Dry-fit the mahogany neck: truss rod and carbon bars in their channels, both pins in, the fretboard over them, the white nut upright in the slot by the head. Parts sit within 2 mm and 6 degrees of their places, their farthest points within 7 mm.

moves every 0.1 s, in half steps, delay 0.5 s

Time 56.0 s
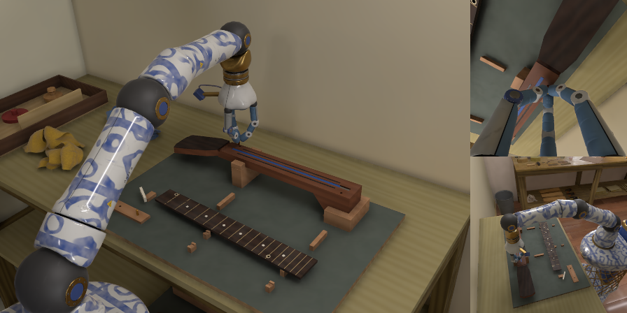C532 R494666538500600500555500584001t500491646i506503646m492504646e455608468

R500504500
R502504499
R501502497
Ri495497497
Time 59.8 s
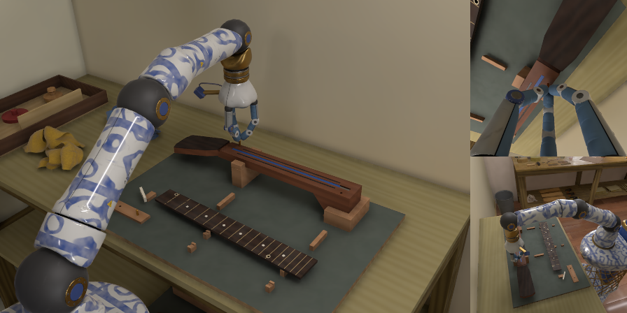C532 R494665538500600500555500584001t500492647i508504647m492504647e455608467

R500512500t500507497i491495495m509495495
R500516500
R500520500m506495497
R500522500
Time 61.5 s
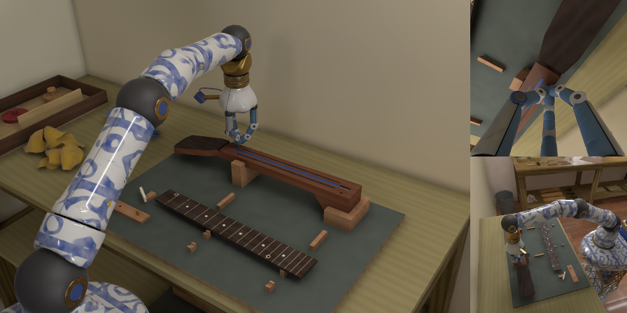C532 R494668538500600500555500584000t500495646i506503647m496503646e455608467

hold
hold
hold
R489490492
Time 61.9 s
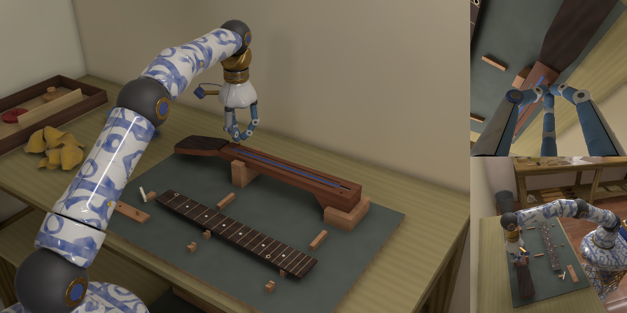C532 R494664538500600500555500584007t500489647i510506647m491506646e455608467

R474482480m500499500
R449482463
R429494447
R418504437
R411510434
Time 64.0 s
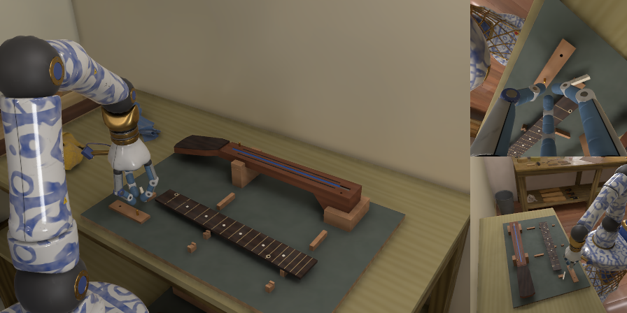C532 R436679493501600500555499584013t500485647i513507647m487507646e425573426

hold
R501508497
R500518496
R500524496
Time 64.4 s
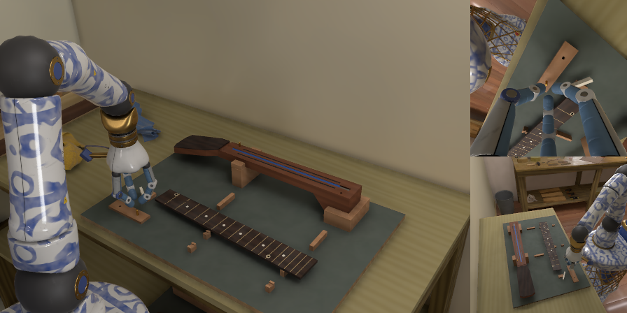C532 R435679493501600500555500584013t500485647i513507647m487507646e425573426

R501524497501500502500
R502520499
R502516499
hold
R500502500
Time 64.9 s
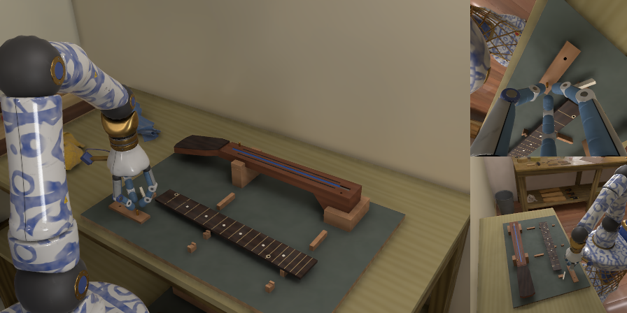C532 R435682492501600500555500584013t500485647i513507647m487507646e425573427

R500500500
hold
Rt500503500i497499500m502499500
Rt500505500i495497500m504498500
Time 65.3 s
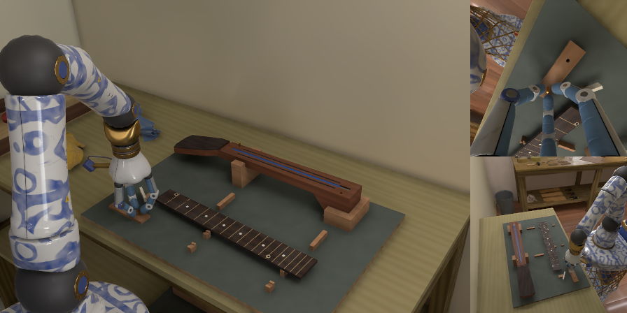C532 R436686492500600500555500584013t500485647i513507647m487507646e426573429

Rt500505500
Rt500505500i495497500m504498500
Rt500505500i495497500m504498500
Rt500501500i499499500m502499500
Rt500503497i495497496m504498497
Rt500506496i492495494m507496495
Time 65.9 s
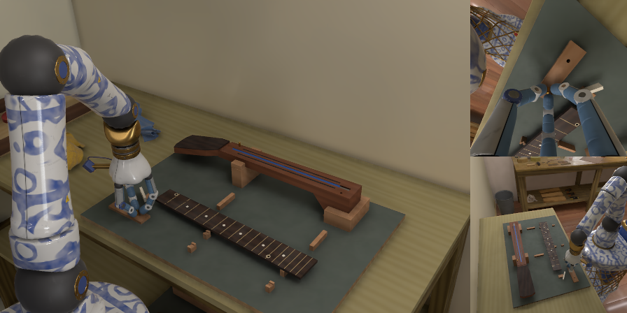C532 R436686492500600500555500584007t500489647i510506647m490506646e426574430

Ri492496495
Ri493496496
hold
hold
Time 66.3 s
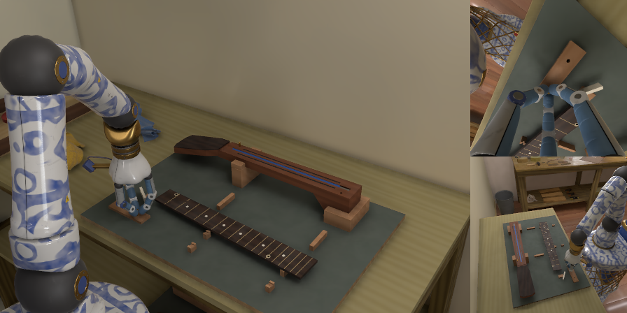C532 R436686492500600500555500584002t500491648i508504648m491505647e426574429

R500482500
R506466499
R529458496
R556460495
R581464496
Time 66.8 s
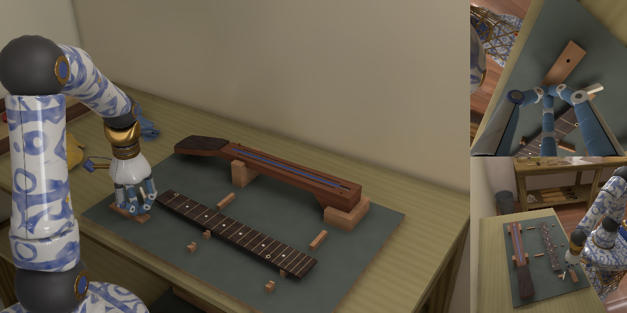C532 R436686492500600500555500584001t500492646i507504646m492504646e426574430

R598470494
R609476493
R611478492
R609480493
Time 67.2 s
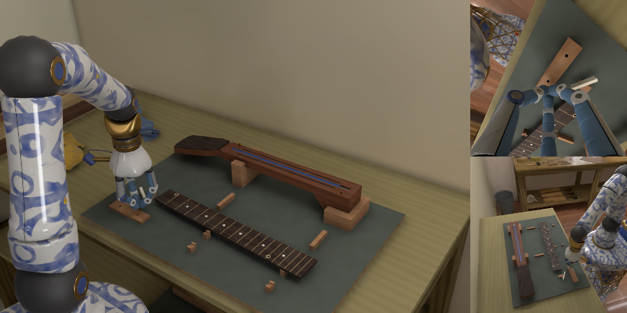C532 R438680492500600501555499584001t500492646i507504646m492504646e426573426

R609482493
R609484493499500498500
R609486493e535518533
R609488493
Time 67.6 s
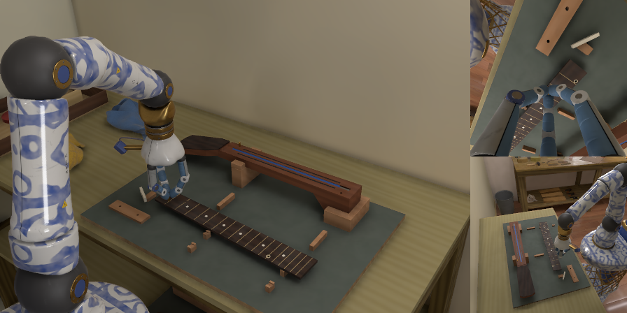C532 R458673491500600501555500584001t500492646i507504646m492504646e430573426

R609488493
R611490492
R609490493
R609492493
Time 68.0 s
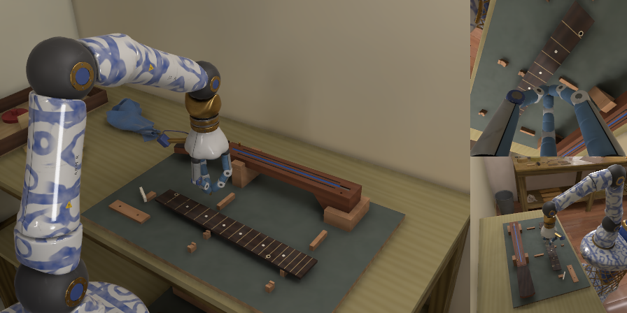C532 R481669489499600500555500584001t500492646i507504646m492504646e437575430

R608492491
R609494493
R607498494
R602502492
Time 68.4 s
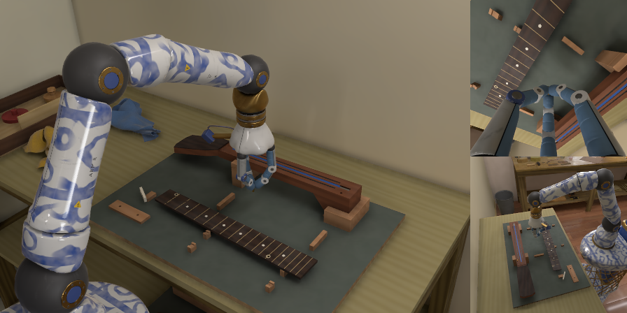C532 R505667488499600500555501584001t500492646i507504646m492504646e447581437

R591504493502500499500
R567508494
R542510498
R518506500
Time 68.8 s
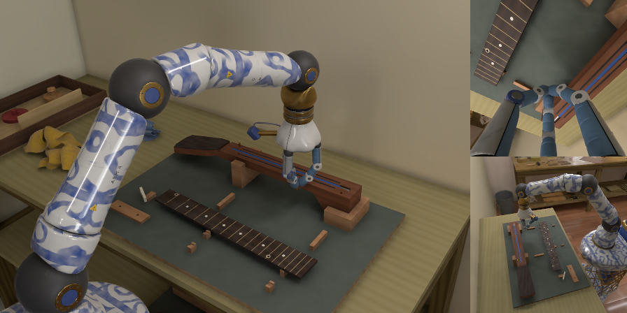C532 R528664486500600500555501584001t500492646i507504646m492504646e462591443

hold
hold
hold
hold
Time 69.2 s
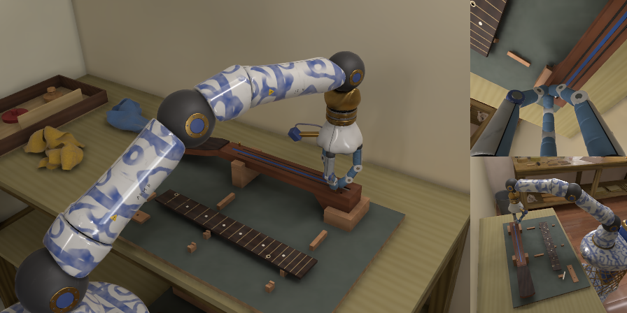C532 R547665485499600500555501584001t500492646i507504646m492504646e478606445

hold
hold
R497498504
R495498507
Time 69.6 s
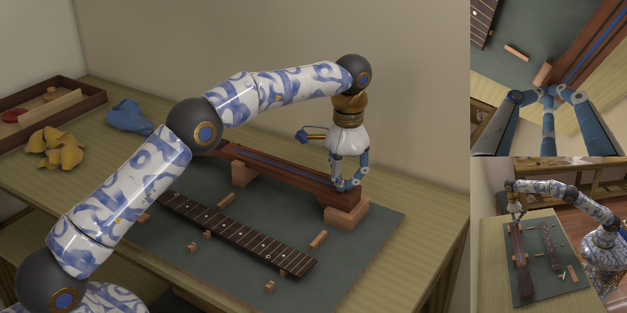C532 R550666485500600500555500584001t500492646i507504646m492504646e480608445

R497498506
R499500503
R500502500
R500504500
hold
R500502500
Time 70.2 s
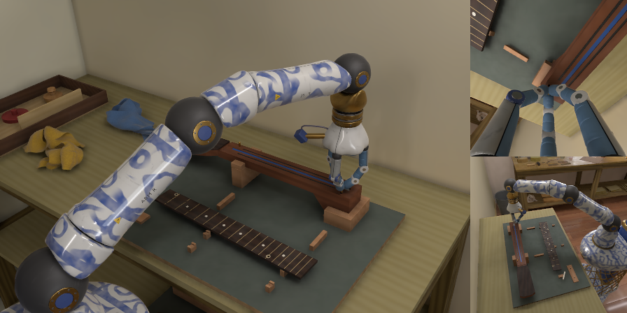C532 R549666486500600500555500584001t500492646i507504646m492504646e479608446

R500502500
R502504499
Ri494496496m506495496
R504502498
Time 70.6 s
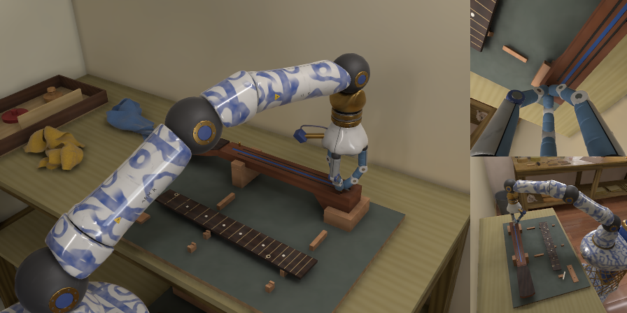C532 R549666486500600500555500584001t500492646i507504646m492504646e479608446

hold
hold
hold
hold
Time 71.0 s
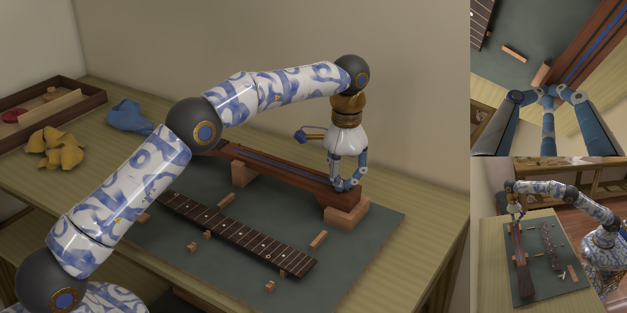C532 R549667486500600500555500584001t500492646i507504646m492504646e479608446

hold
hold
hold
R499504498
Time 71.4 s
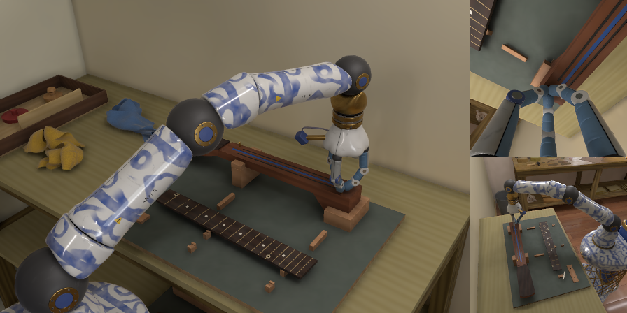C532 R550667486500600500555500584001t500492646i507504646m492504646e480609446

R499506498
R500508500
R501510502
hold
Ri494497497m506497497
hold
R500506500
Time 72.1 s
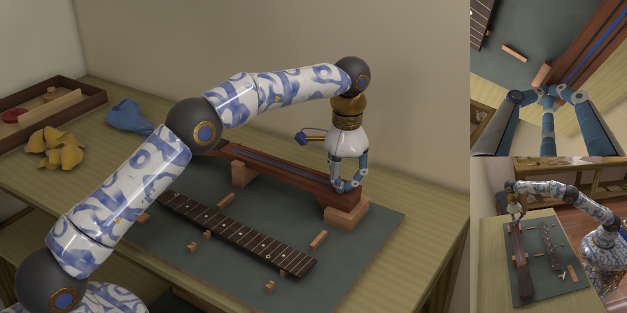C532 R549668486500600500555500584000t500492646i507504646m492504646e479608446

hold
hold
Rt500504498i496497498m505498498
R501504502t500501499i499499499m502499499
